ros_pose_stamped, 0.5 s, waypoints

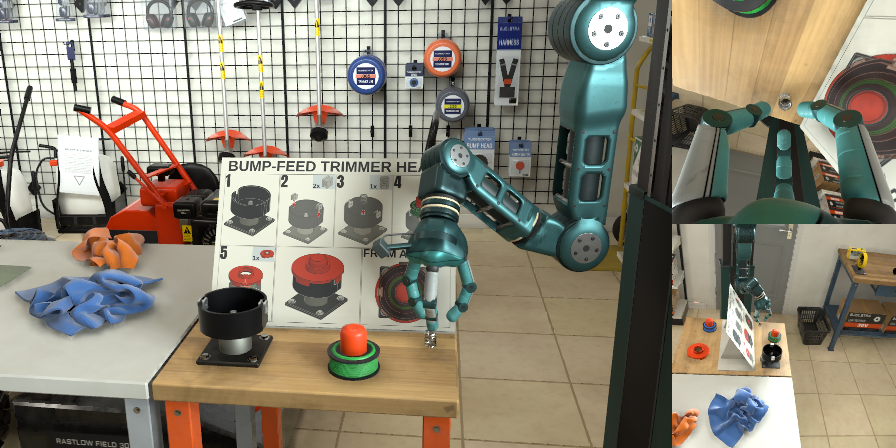R 328 73 904, 0 0 -100, -37 -93 0, 37, tips 0 -27 153, 23 13 153, -23 13 153. Base. Camera 562 1108 1385, -7 -95 -30, -100 8 -2
pose: {position: {x: 0.3281, y: 0.0734, z: 0.9045}, orientation: {x: -0.982, y: 0.190, z: -0.001, w: 0.001}}
gripper: {position: 0.0370}
thumb: {thumb_x: 0.0000, thumb_y: -0.0271, thumb_z: 0.1528}
index: {index_x: 0.0232, index_y: 0.0134, index_z: 0.1525}
middle: {middle_x: -0.0230, middle_y: 0.0133, middle_z: 0.1526}
base: {forward: 0.0000, left: 0.0000, turn_left: 0.000}

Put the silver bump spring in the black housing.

pose: {position: {x: 0.3364, y: 0.0733, z: 0.8803}, orientation: {x: -0.972, y: 0.236, z: 0.000, w: 0.001}}
gripper: {position: 0.0270}
thumb: {thumb_x: 0.0000, thumb_y: -0.0213, thumb_z: 0.1514}
index: {index_x: 0.0175, index_y: 0.0103, index_z: 0.1505}
middle: {middle_x: -0.0168, middle_y: 0.0102, middle_z: 0.1506}
base: {forward: 0.0001, left: 0.0000, turn_left: 0.000}
